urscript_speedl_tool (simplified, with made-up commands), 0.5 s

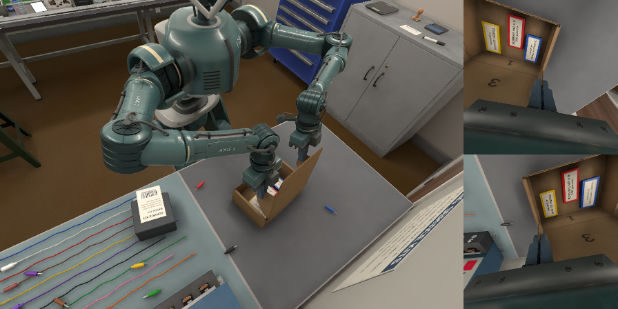R 147 639 346, 16 97 -17, 74 0 67, 2. L 295 637 490, 18 97 -17, 70 0 72, 2. Base. Camera 813, 7 79 60, 100 -9 0

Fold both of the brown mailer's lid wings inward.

right: speedl(in_tool([0.083, 0.000, 0.051, -0.03, -0.88, 0.06]), a=5)
right: rq_move(255)
left: speedl(in_tool([0.086, 0.003, 0.049, 0.03, -0.87, -0.10]), a=5)
left: rq_move(255)
set_base([0.000, 0.000, 0.000])
